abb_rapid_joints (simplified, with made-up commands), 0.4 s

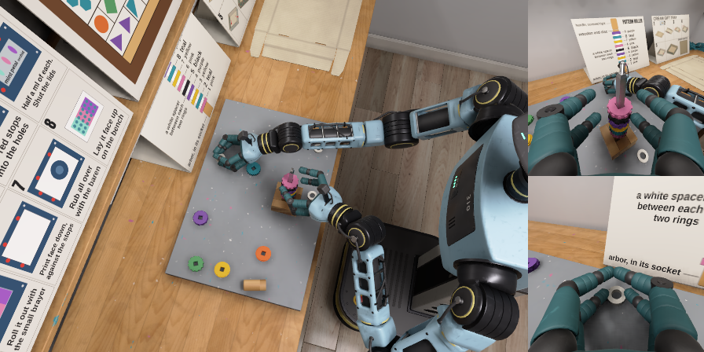R joints 32 2 -22 61 17 -22 86, 722 -75 48, 87 32 -37, 34 -94 0, 0, tips 19 -9 127, 19 4 125, -19 19 131, -19 -18 130. L joints 19 30 -43 136 6 -64 123, 480 19 209, 80 -46 -37, -50 -87 0, 53, tips 19 35 131, 19 -35 131, -19 -29 130, -19 29 130. Torso joints 686. Base. Camera 463 433 1264, 9 -37 -93, -97 -26 1
T_ROB_R: MoveAbsJ [31.9,2.0,-22.4,61.2,16.9,-22.4,86.0], v10, fine, tool0;
T_ROB_R: g_MoveTo 0.0;
T_ROB_R: Set_thumb [18.6,-8.6,127.1];
T_ROB_R: Set_index [18.6,4.1,125.3];
T_ROB_R: Set_middle [-18.6,19.0,130.6];
T_ROB_R: Set_ring [-18.6,-17.6,130.1];
T_ROB_L: MoveAbsJ [19.2,30.3,-42.8,136.2,5.5,-63.9,123.4], v10, fine, tool0;
T_ROB_L: g_MoveTo 53.4;
T_ROB_L: Set_thumb [18.6,34.9,131.3];
T_ROB_L: Set_index [18.6,-34.7,131.0];
T_ROB_L: Set_middle [-18.6,-29.0,130.0];
T_ROB_L: Set_ring [-18.6,28.8,129.8];
Set_torso [685.8];
Set_base [0.0,0.0,0.0];

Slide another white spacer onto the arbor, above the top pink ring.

T_ROB_R: MoveAbsJ [31.3,3.0,-21.8,70.5,14.4,-30.8,89.3], v100, fine, tool0;
T_ROB_R: g_MoveTo 20.8;
T_ROB_R: Set_thumb [18.6,-18.5,130.7];
T_ROB_R: Set_index [18.6,18.8,131.3];
T_ROB_R: Set_middle [-18.6,18.3,131.7];
T_ROB_R: Set_ring [-18.6,-18.7,131.5];
T_ROB_L: MoveAbsJ [8.3,51.7,-30.8,133.7,18.3,-41.0,122.7], v300, fine, tool0;
T_ROB_L: g_MoveTo 53.9;
T_ROB_L: Set_thumb [18.6,35.1,131.3];
T_ROB_L: Set_index [18.6,-35.1,131.0];
T_ROB_L: Set_middle [-18.6,-34.7,131.0];
T_ROB_L: Set_ring [-18.6,34.5,130.7];
Set_base [0.0,-0.2,0.0];
